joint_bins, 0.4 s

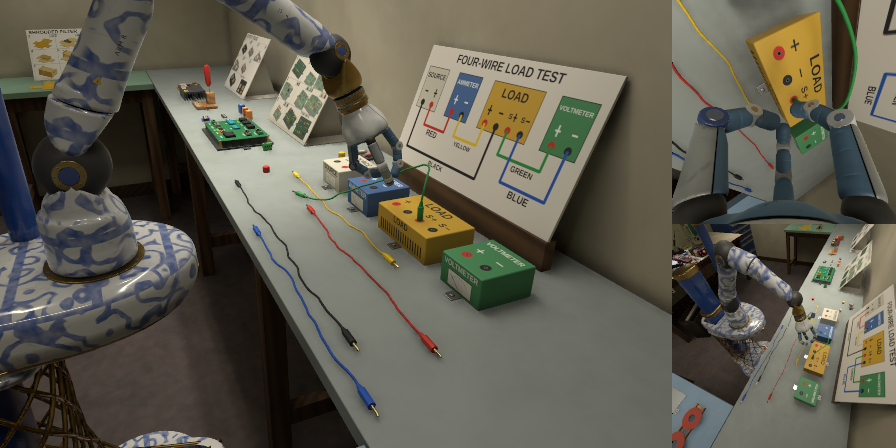R joints 5 21 6 104 -25 33 69, 599 -48 142, 40 -19 -90, 56 -73 40, 16, tips 0 -13 128, 16 8 145, -16 8 145. Torso joints 513. Base. Camera 137 -855 474, 36 83 -43, 92 -40 0

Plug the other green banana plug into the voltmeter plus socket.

179 121 185 157 238 101 78 29 128 128 128 128 128 128 127 129 129 128 128 128 128
